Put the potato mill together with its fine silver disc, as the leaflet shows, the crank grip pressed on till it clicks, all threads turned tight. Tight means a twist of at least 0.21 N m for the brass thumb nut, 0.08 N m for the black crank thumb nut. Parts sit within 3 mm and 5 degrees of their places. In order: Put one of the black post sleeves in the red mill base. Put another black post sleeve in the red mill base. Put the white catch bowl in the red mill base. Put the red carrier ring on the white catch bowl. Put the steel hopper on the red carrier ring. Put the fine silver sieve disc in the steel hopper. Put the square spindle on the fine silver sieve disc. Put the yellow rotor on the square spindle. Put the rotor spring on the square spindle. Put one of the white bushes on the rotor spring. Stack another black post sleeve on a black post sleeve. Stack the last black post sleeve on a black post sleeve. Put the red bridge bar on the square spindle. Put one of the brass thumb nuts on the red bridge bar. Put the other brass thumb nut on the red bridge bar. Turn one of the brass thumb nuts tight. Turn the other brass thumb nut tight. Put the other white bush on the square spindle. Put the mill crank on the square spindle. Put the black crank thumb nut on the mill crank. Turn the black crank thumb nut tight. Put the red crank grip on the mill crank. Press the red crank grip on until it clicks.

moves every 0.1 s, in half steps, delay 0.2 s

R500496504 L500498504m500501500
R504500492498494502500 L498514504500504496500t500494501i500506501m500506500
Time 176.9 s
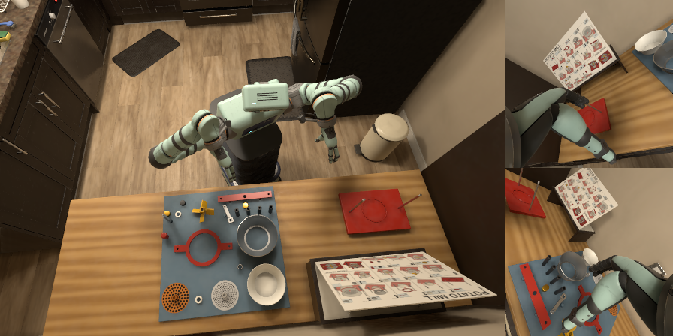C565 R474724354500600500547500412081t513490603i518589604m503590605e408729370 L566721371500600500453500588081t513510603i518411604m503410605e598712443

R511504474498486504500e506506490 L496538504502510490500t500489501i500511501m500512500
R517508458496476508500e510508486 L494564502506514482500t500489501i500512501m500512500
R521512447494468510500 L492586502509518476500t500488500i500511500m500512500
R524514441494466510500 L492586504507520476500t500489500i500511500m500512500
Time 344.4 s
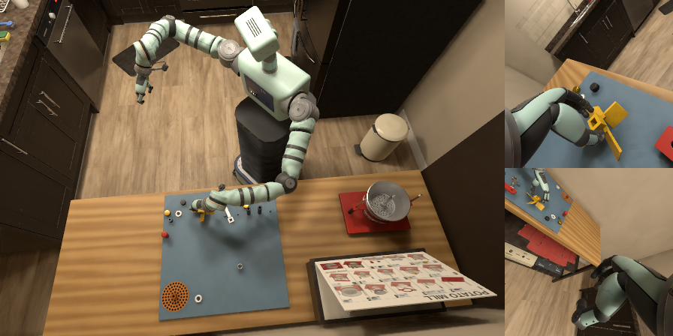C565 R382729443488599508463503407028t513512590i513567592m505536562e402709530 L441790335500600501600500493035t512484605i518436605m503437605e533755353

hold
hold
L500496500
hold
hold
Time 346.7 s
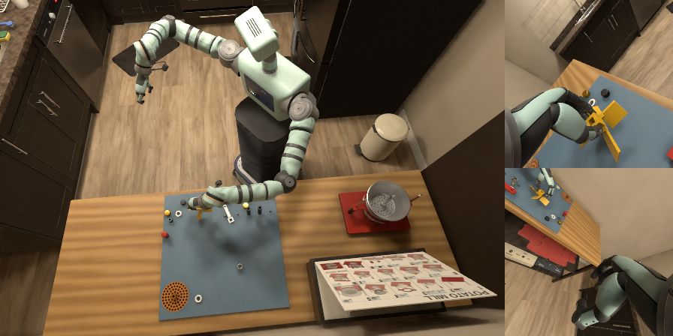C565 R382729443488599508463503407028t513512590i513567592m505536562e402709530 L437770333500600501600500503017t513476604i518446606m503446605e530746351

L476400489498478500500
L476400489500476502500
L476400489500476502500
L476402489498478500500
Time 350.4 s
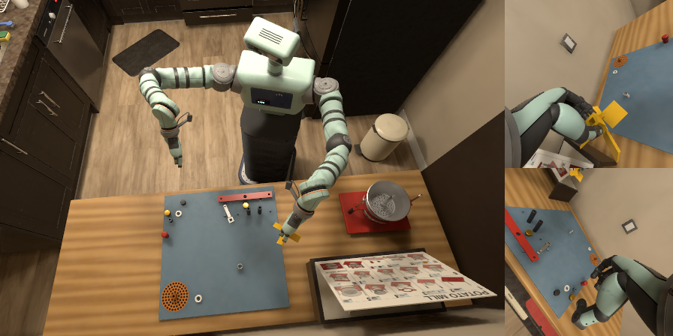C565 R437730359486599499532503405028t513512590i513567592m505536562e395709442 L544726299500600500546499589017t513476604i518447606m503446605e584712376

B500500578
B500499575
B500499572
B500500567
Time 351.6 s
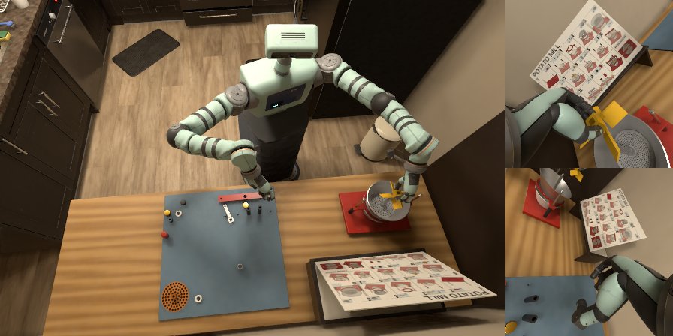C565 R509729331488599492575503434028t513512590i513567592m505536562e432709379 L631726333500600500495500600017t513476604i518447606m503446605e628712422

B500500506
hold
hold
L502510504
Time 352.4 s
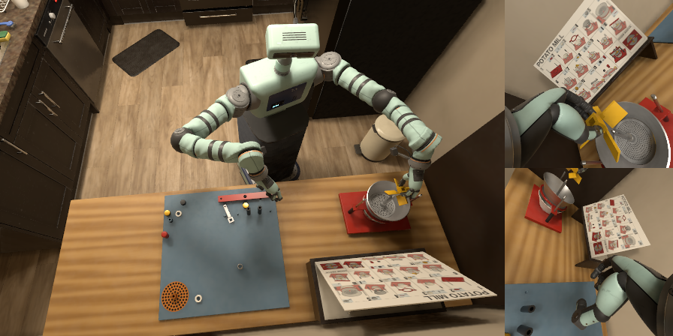C565 R512730330489599491577503436028t513512590i513567592m505536562e435709377 L635733335500600500493500600017t513476604i518447606m503446605e631716426

L500530504
L500514504
hold
hold
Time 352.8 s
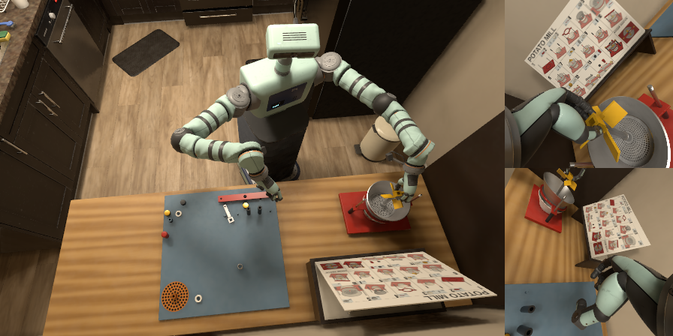C565 R512729331489599491577503436028t513512590i513567592m505536562e435709377 L635739335500600500493500600017t512477604i517447605m503446605e633721427

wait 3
L500496504
L502494504
hold
hold
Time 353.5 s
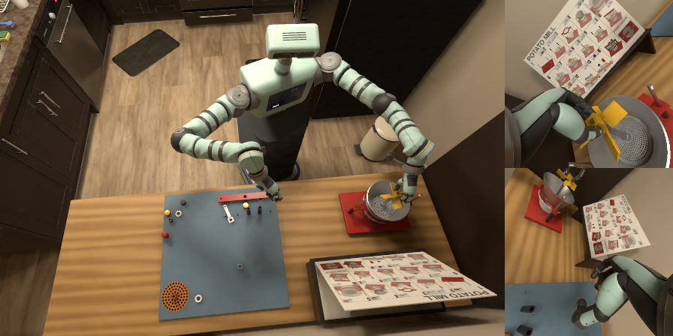C565 R512729331489599491577503436028t513512590i513567592m505536562e435709377 L635739335500600500493500600017t512477604i517447605m503446605e633721427

hold
L498506506
L498514508
L500514506500498500500
L502510504
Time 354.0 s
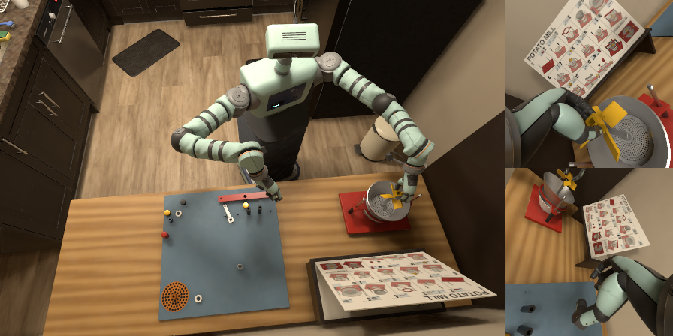C565 R512729331489599491577503436028t513512590i513567592m505536562e435709377 L635740335500600500493500600017t512477604i517447605m503446605e634723427

L500508504
L500508504
L500508504
L500508504
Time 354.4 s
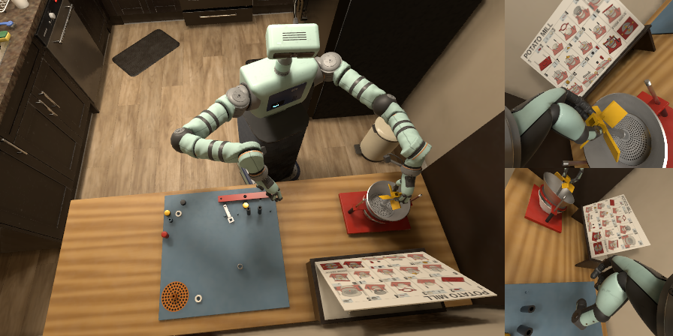C565 R512729331489599491577503436028t513512590i513567592m505536562e435709377 L635743335500600500492500600017t512477604i517447605m503446605e635724428

L500508504
L500508504
L500508504
L500506504
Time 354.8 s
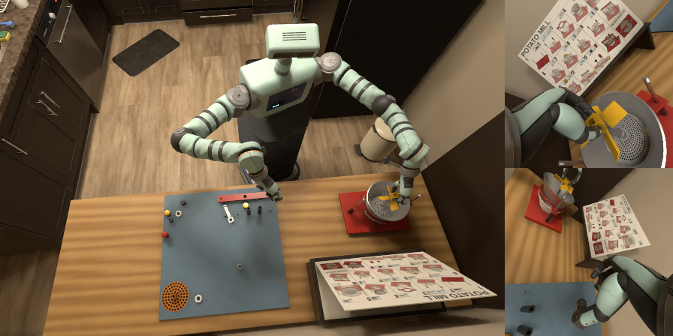C565 R512729331489599491577503436028t513512590i513567592m505536562e435709377 L635746335500600500492500600017t512477604i517447605m503446605e635726428

L500502504
hold
hold
L500504504500500492500
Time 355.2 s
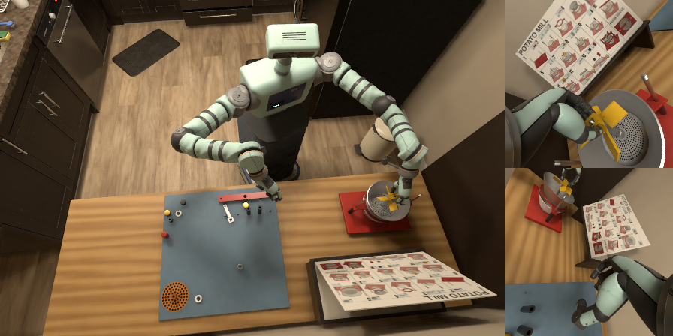C565 R512729331489599491577503436028t513512590i513567592m505536562e435709377 L635747335500600500492500600017t512477604i517447605m503446605e635727428

L498512504503500480500
L494520502503500472500
L494524502501500468500
L494528502503500466500
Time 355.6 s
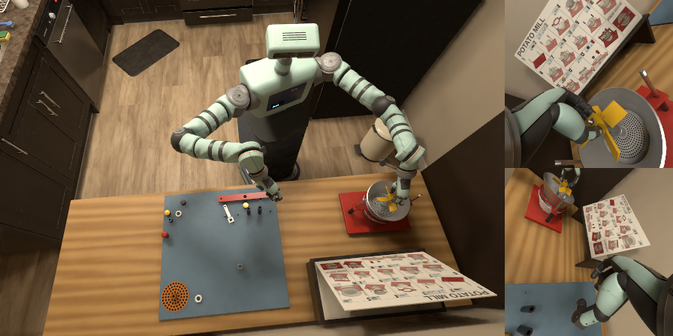C565 R512729331489599491577503436028t513512590i513567592m505536562e435709377 L635750335513599501492500600017t512477604i517447605m503446605e635728428

L496532504503500466500
L496540504503502472500
L498548502502502482500
L500544502500500490500
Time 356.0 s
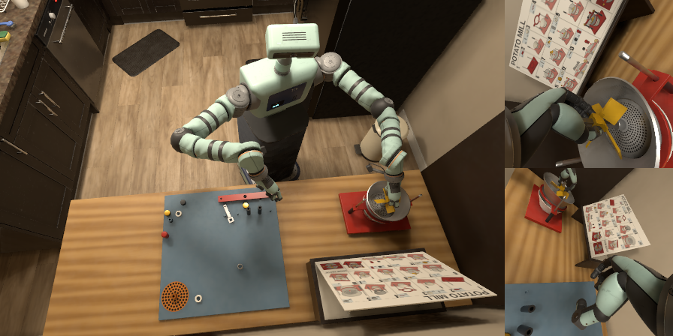C565 R512729331489599491577503436028t513512590i513567592m505536562e435709377 L634758335537593503493500600017t512477604i517447605m503446605e634731428

L500530504
L500512504
hold
L500500504
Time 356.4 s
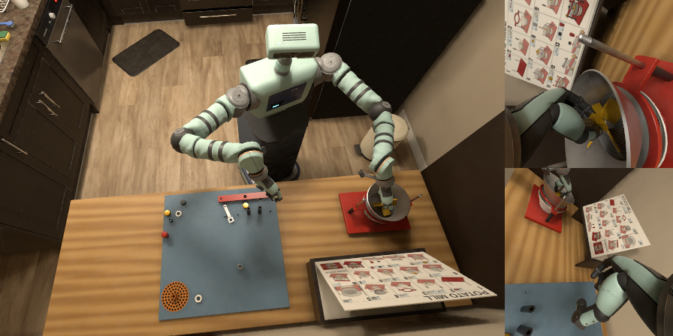C565 R512729331489599491577503436028t513512590i513567592m505536562e435709377 L634765335541591503493500600017t512477604i517447605m503446605e634735428

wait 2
Lt502492498i500505499m501503499
Lt501497500i500502500m500501500
Lt500501500i500499500m500499500
Lt500501500i500499500m500499500
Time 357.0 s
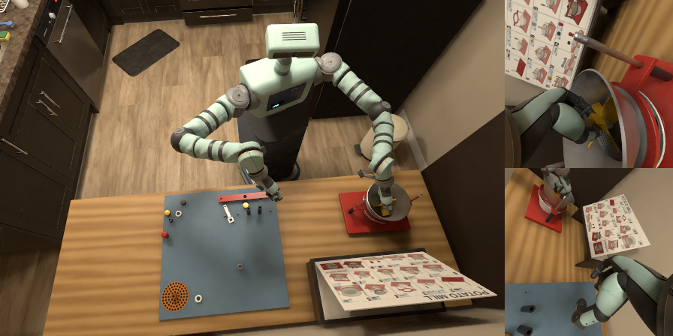C565 R512729331489599491577503436028t513512590i513567592m505536562e435709377 L634765335541591503493500600018t512477604i517447605m503446605e634735428

Lt500502500i500498500m500498500
Lt500502500i500498500m500497500
Lt500505500i500494500m500493500
Li500493500m500493500
